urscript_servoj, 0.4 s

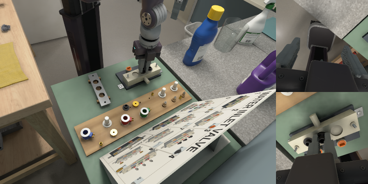R joints 11 34 39 93 0 15 32, 408 -257 68, 0 0 -100, -68 -73 0, 14. L joints -22 29 14 107 0 30 22, 411 49 186, 0 0 -100, 0 -100 0, 94. Torso joints 835. Base. Camera 580 -714 536, -22 57 -79, 87 49 11
servoj([0.1934, 0.5857, 0.6779, 1.6157, 0.0035, 0.2644, 0.5537]) # right
rq_move(218) # right
servoj([-0.3794, 0.5072, 0.2524, 1.8635, -0.0009, 0.5190, 0.3800]) # left
rq_move(0) # left
set_torso([0.835])
set_base([0.000, 0.000, 0.0000])

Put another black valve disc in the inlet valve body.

servoj([0.1931, 0.6009, 0.6817, 1.6057, 0.0036, 0.2549, 0.5539]) # right
rq_move(255) # right
set_base([0.000, 0.000, 0.0002])
